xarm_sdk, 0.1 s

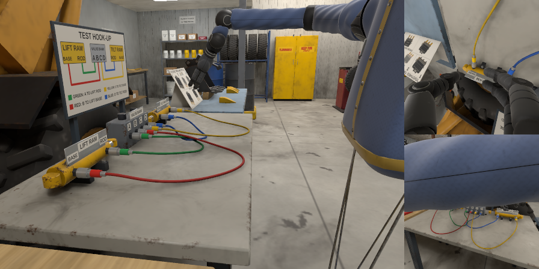R 803 -685 224, 55 -35 -76, -3 90 -44, 50, tips 0 -37 177, 15 35 178, -15 35 178. Base. Camera 332 758 354, 28 -92 -27, -96 -28 -2
arm.set_servo_cartesian([802.7, -685.4, 223.9, -150.1, 29.2, -162.3])
arm.set_gripper_position(279)
arm.move_thumb(0.0, -37.2, 177.0)
arm.move_index(15.2, 35.2, 178.0)
arm.move_middle(-15.2, 35.3, 178.0)
base.move(0.0, 0.0, 0.0)

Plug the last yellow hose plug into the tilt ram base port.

finish()
